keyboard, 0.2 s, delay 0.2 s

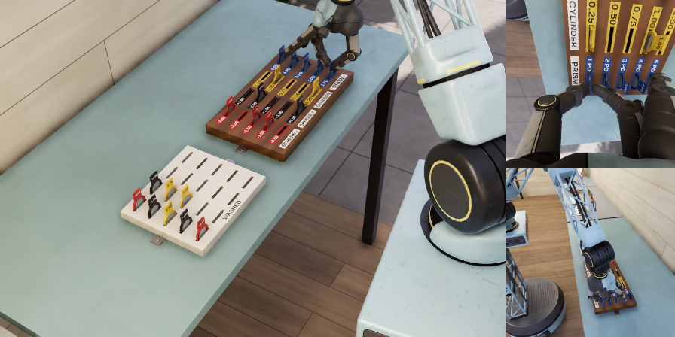R 157 924 1358, -9 99 6, -84 -10 53, 1, tips 0 -14 175, 30 109 170, 0 11 178, -30 96 176. Camera 996, -3 69 73, 100 4 0

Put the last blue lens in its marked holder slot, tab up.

> a2 r6 s3 z7 thumb 0 -2 0 index 0 1 -1 middle 0 1 0 ring 0 2 -1
